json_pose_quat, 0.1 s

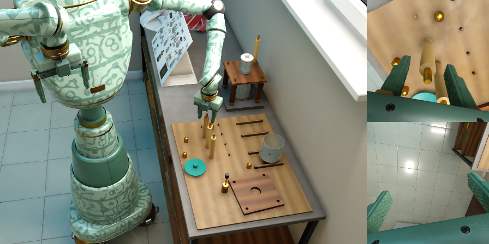R 430 -180 617, 1 0 -100, 0 100 0, 110. L 308 405 131, 0 0 -100, 84 55 0, 50. Base. Camera 1282 -358 1314, -59 39 -70, 53 85 3
{"right": {"position": [0.430, -0.180, 0.617], "rotation": [0.005, 0.000, 1.000, -0.002], "gripper": 0.110}, "left": {"position": [0.308, 0.405, 0.131], "rotation": [0.000, 0.476, 0.880, 0.001], "gripper": 0.050}, "base": [0.000, 0.000, 0.000]}

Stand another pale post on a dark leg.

{"left": {"position": [0.307, 0.405, 0.109], "rotation": [0.001, 0.476, 0.879, 0.002]}}
